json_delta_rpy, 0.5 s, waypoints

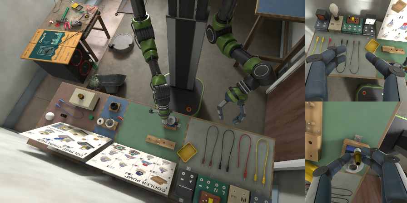R 486 17 898, 0 0 -100, -94 -35 0, 20, tips 0 -19 146, 12 18 147, -12 18 147. L 477 330 1116, 71 0 -71, 0 -100 0, 39, tips 0 29 146, 12 -28 147, -12 -28 146. Base. Camera 784 157 1912, -34 -22 -91, -30 95 -12

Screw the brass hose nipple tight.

{"right": {"position": {"x": 0.2, "y": 0.3, "z": -0.5}, "grip": 0.05, "thumb": {"thumb_x": 0.0, "thumb_y": 8.1, "thumb_z": 0.0}, "index": {"index_x": 0.0, "index_y": -7.8, "index_z": 0.1}, "middle": {"middle_x": 0.0, "middle_y": -6.4, "middle_z": 0.1}}, "left": {"position": {"x": 0.0, "y": -0.1, "z": 0.1}, "grip": 0.32, "thumb": {"thumb_x": 0.0, "thumb_y": 0.5, "thumb_z": 0.4}, "index": {"index_x": 0.0, "index_y": -0.3, "index_z": 0.1}, "middle": {"middle_x": 0.0, "middle_y": -0.7, "middle_z": 0.3}}, "base": {"forward": -0.1, "left": 0.1, "turn_left": 0.0}}
